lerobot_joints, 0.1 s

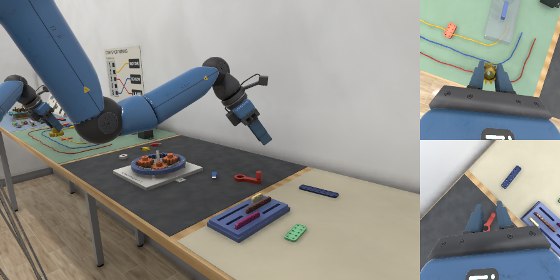R joints 12 17 94 -18 -80 -150, 615 -399 138, 42 -40 -82, -69 -72 0, 31. L joints 46 2 107 22 -82 140, 455 486 99, 56 4 -83, 7 -100 0, 27. Torso joints 717. Base. Camera -119 -811 360, 75 61 -26, 63 -78 -4
{"right_j1.pos": 12.3, "right_j2.pos": 17.0, "right_j3.pos": 93.5, "right_j4.pos": -17.6, "right_j5.pos": -79.9, "right_j6.pos": -150.3, "right_grip.pos": 33, "left_j1.pos": 46.1, "left_j2.pos": 1.7, "left_j3.pos": 106.8, "left_j4.pos": 22.2, "left_j5.pos": -82.1, "left_j6.pos": 140.1, "left_grip.pos": 28, "t1.pos": 717.4, "forward.pos": 0.0, "left.pos": 0.0, "turn_left.pos": 0.0}

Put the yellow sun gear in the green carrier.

{"right_j1.pos": 12.3, "right_j2.pos": 17.0, "right_j3.pos": 93.5, "right_j4.pos": -17.6, "right_j5.pos": -79.9, "right_j6.pos": -150.3, "right_grip.pos": 33, "left_j1.pos": 40.7, "left_j2.pos": -1.6, "left_j3.pos": 112.2, "left_j4.pos": 21.5, "left_j5.pos": -83.8, "left_j6.pos": 142.0, "left_grip.pos": 0, "t1.pos": 717.4, "forward.pos": 0.0, "left.pos": 0.1, "turn_left.pos": 0.0}
